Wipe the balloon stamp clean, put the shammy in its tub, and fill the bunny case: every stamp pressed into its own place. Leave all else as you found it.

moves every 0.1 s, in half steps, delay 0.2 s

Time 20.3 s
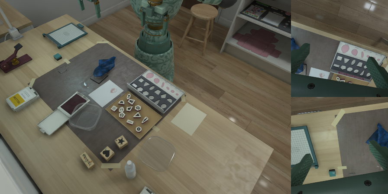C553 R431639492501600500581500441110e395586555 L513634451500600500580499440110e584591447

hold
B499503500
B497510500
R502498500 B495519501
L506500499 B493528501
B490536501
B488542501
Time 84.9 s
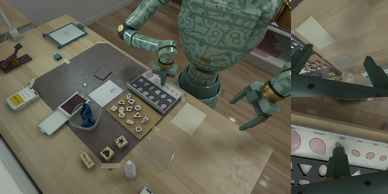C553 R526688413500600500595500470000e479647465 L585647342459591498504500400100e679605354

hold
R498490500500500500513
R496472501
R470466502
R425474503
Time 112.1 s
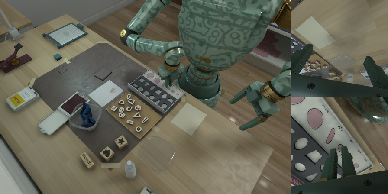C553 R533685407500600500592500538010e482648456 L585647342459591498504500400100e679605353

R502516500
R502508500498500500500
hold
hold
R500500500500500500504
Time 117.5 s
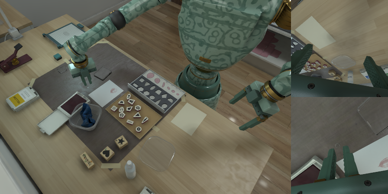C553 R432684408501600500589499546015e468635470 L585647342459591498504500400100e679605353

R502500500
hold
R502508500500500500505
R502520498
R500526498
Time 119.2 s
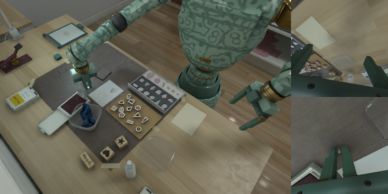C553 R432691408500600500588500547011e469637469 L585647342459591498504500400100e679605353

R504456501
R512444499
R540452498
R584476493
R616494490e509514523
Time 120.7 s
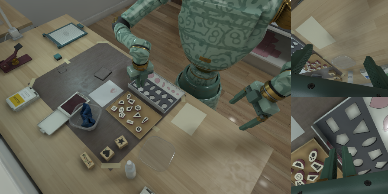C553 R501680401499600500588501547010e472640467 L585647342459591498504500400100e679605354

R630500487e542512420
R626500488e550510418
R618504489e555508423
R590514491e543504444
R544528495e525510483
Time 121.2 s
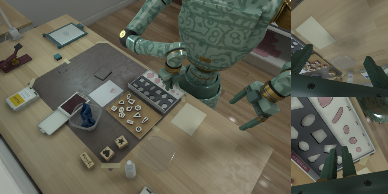C553 R535680398499600500588501547010e483644447 L585647342459591498504500400100e679605353

R510528500e512516508
R500514502e506512509
Re503504504
R500500500
hold
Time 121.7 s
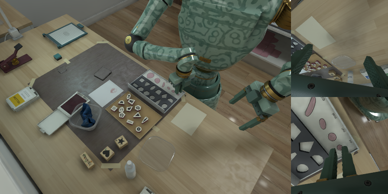C553 R544685397500600500588500547010e489646441 L585647342459591498504500400100e679605353

hold
R502508500
R502518498
R502520498
R500516500
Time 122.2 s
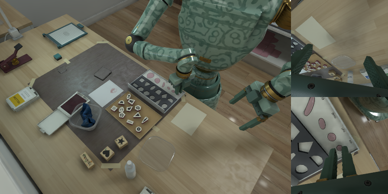C553 R544686397500600500588500547010e490647442 L585647342459591498504500400100e679605353

R500508502500502500500
R500502500
hold
hold
R500500500500500500504
hold
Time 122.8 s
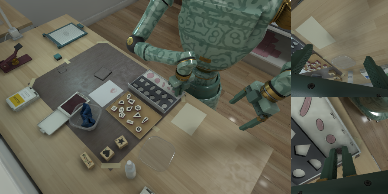C553 R544689397500600500589500546010e491649443 L585647342459591498504500400100e679605353

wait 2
R500498500
R500494500
R500490502
R500490502
R502492500
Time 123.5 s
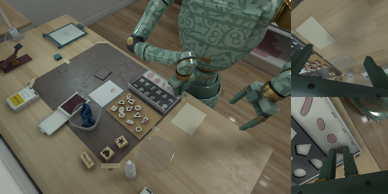C553 R544689397500600500589500546014e491648443 L585647342459591498504500400100e679605353

hold
hold
hold
R500500502500500500485
hold
hold
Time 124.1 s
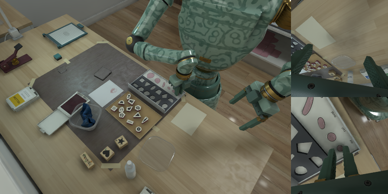C553 R545687397500600500589500546014e490648442 L585647342459591498504500400100e679605353

hold
R498502500
R498506502
R498510502
R500512502
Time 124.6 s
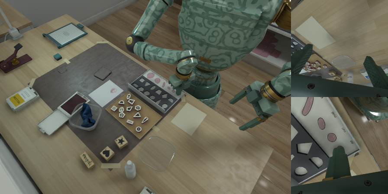C553 R544688397500600500589500546000e490648442 L585647342459591498504500400100e679605353

R498512502
hold
R498506502
R498498502e502502502
R500494502
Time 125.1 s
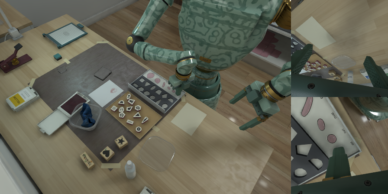C553 R544689397500600500589500546000e491648443 L585647342459591498504500400100e679605354

R502494502
R500496502
hold
hold
R500484500500500500516
R495468497
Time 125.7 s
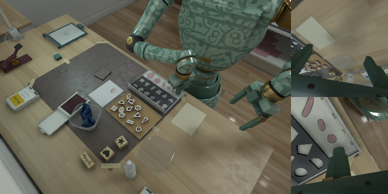C553 R544688397500600500589500546000e490648443 L585647342459591498504500400100e679605354

R472464483
R446470464e474476495
R422482449500502500500e478484505
R408492440e484490510
R401496437500502500500e489492506
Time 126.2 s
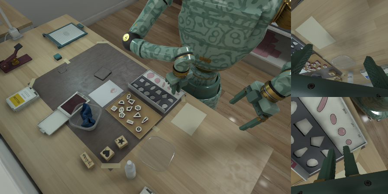C553 R538681393500600500589500546016e486643440 L585647342459591498504500400100e679605354

R401498437e496494499
R401498437498504502500e500492490
R403498437
R408500440
R415500446498502500500
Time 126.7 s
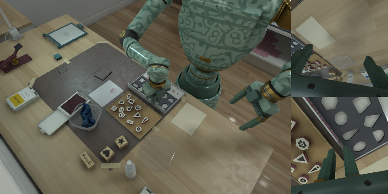C553 R512680376501600501590499544016e484640440 L585647342459591498504500400100e679605354

R443508463
R469516480
hold
R498504500
hold
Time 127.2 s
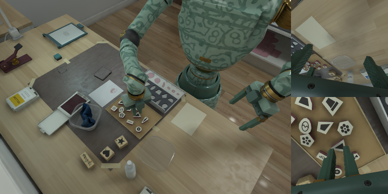C553 R494682364501600500591499542016e485637435 L585647342459591498504500400100e679605354

R500500500
R500500500500500502522
hold
hold
hold
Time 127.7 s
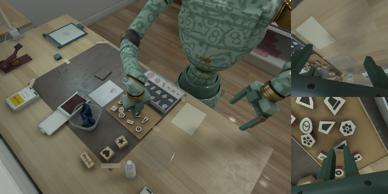C553 R494683364500600500591500542024e486638435 L585647342459591498504500400100e679605354

hold
R500510502500502500500
R500520502
R500522502
R500518502
R500510502
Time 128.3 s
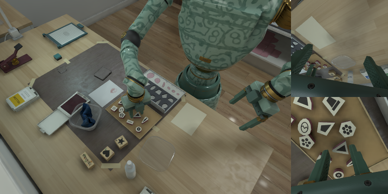C553 R494685364500600500591500542038e486638435 L585647342459591498504500400100e679605354

hold
hold
R502500500498500500483
hold
hold
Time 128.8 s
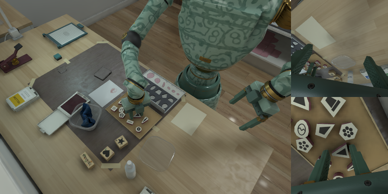C553 R494688364500600500591500542038e487639435 L585647342459591498504500400100e679605354

hold
R500496502
R500482502
R501464506
R507454533502494500500
R516456566502484500500e463498547
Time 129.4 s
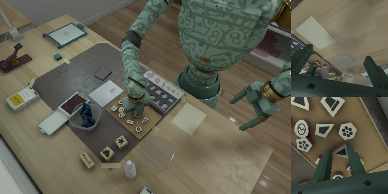C553 R494686364500600499591501542029e486639436 L585647342459591498504500400100e679605354

R524472597502476500500e458506572
R531492616502472500500e457508589
R532502624502470498500e461504596
R533504626504470497500e467500597
R531506620504472499500e477498593
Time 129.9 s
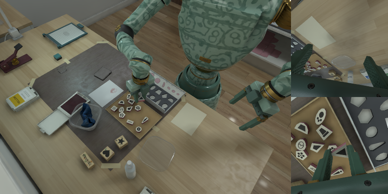C553 R498678383499600499583502555029e477639450 L585647342459591498504500400100e679605354

R527512609502476500500e487500586
R517524570502484500500
R509532531502492500500
R504524507
hold
